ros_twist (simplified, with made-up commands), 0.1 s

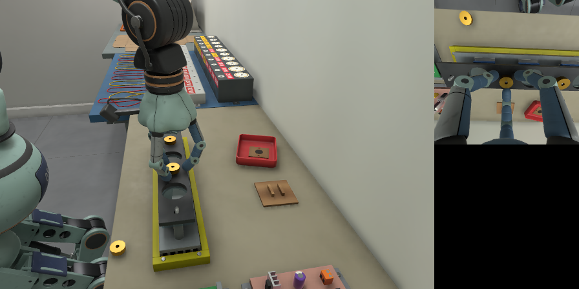R 279 -325 101, 1 0 -100, 71 70 0, 33, tips 0 -25 147, 21 12 147, -22 13 146. Base. Camera 142 -744 414, 41 75 -52, 88 -47 1

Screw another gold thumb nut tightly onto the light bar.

twist: {linear: {x: 0.000, y: 0.000, z: 0.000}, angular: {x: -0.03, y: 0.04, z: 2.23}}
gripper: {position: 0.032}
thumb: {thumb_x: 0.000, thumb_y: 0.026, thumb_z: 0.000}
index: {index_x: -0.017, index_y: -0.018, index_z: -0.002}
middle: {middle_x: 0.016, middle_y: -0.010, middle_z: 0.000}
cmd_vel: {linear: {x: 0.000, y: 0.000}, angular: {z: 0.00}}
